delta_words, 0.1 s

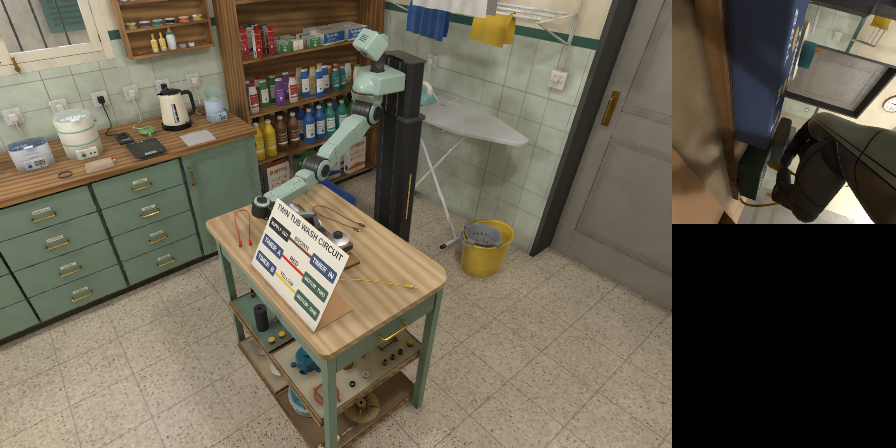R -79 1000 1276, 50 36 -79, 86 -8 51, 0, tips 22 42 129, 25 66 132, 8 54 76, -14 52 67. Base. Camera 1077, -1 58 81, 100 1 0

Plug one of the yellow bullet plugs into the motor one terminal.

R down 8 tipaway 0 open 1t505524485i505478484m500500500r500500499 B500500500
